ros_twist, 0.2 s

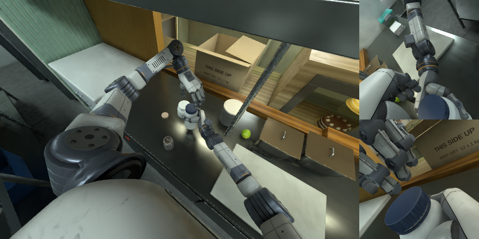R 448 263 136, -11 95 -28, 99 12 2, 38, tips 14 19 122, 22 72 123, 4 72 124, -12 79 121, -27 92 108. L 453 253 234, 4 -7 -100, 24 97 -6, 77, tips 15 -1 124, 21 -93 126, 4 -93 125, -13 -93 122, -27 -94 107. Head 37 54. Camera 98 44 650, 46 35 -81, 61 -80 0

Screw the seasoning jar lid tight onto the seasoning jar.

right_twist: {linear: {x: -0.011, y: -0.039, z: -0.051}, angular: {x: 0.08, y: 0.05, z: -0.11}}
right_gripper: {position: 0.023}
right_thumb: {thumb_x: 0.000, thumb_y: 0.000, thumb_z: 0.000}
right_index: {index_x: 0.000, index_y: 0.000, index_z: 0.000}
right_middle: {middle_x: 0.000, middle_y: 0.000, middle_z: 0.000}
right_ring: {ring_x: 0.000, ring_y: 0.000, ring_z: 0.000}
right_little: {little_x: 0.000, little_y: 0.000, little_z: 0.000}
left_twist: {linear: {x: 0.072, y: 0.018, z: 0.009}, angular: {x: -0.14, y: -0.39, z: 1.04}}
left_gripper: {position: 0.077}
left_thumb: {thumb_x: 0.000, thumb_y: 0.000, thumb_z: 0.000}
left_index: {index_x: 0.000, index_y: 0.000, index_z: 0.000}
left_middle: {middle_x: 0.000, middle_y: 0.000, middle_z: 0.000}
left_ring: {ring_x: 0.000, ring_y: 0.000, ring_z: 0.000}
left_little: {little_x: 0.000, little_y: 0.000, little_z: 0.000}
head: {pan: 0.00, tilt: 0.00}
